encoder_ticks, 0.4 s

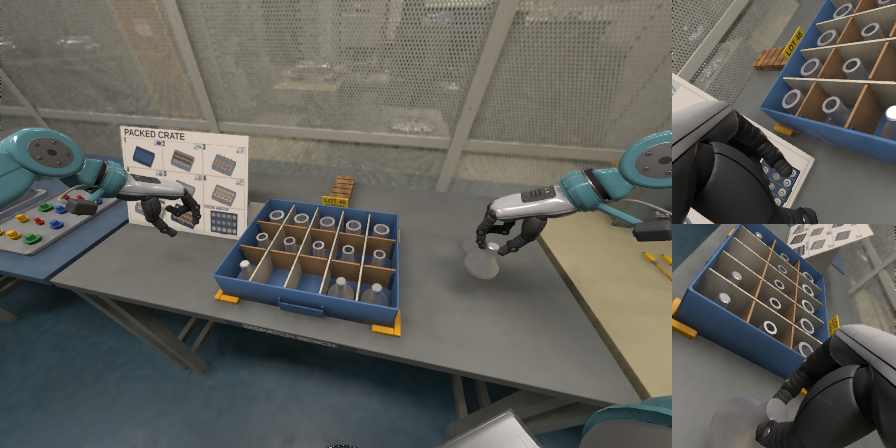R joints 104 108 -86 123 111 -66 -30, 342 -410 1030, 0 0 -100, 74 67 0, 7, tips 15 31 124, 15 63 125, 7 44 63. L joints 97 38 -83 71 104 -62 -28, 619 180 1017, 0 0 -100, -54 84 0, 20, tips 15 -22 124, 15 -71 125, 7 -43 74. Torso joints 287. Base. Head -18 41. Camera 156 -26 1350, 71 -24 -66, -31 -95 0
3228,3282,1070,3452,3312,1295,1711,7,15,31,124,15,63,125,7,44,63,3153,2476,1106,2852,3226,1337,1733,20,15,-22,124,15,-71,125,7,-43,74,287,0,0,2048,1839,2519

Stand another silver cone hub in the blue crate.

3179,3105,1113,3590,3096,1371,2134,0,16,42,120,17,52,121,7,44,63,3152,2477,1106,2852,3226,1338,1732,20,15,-22,124,15,-71,125,7,-43,74,288,0,0,2048,1840,2519
